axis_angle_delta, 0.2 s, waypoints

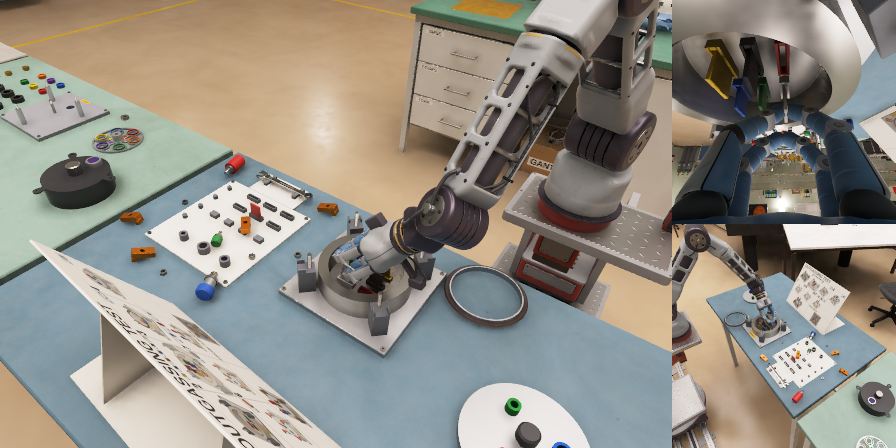R 777 -283 74, 0 -67 -74, 100 -2 1, 0, tips 18 -5 147, 18 10 147, -18 4 146, -18 -7 146. Base. Camera 1280 47 665, -62 -45 -64, -60 80 2

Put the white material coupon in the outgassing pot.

position: 0.0 0.0 -0.6; rotation: 1.00 -0.03 0.00 1.8; thumb: 0.0 1.0 -0.5; index: 0.0 -1.6 -0.7; middle: 0.0 -1.3 -0.7; ring: 0.0 1.2 -0.6
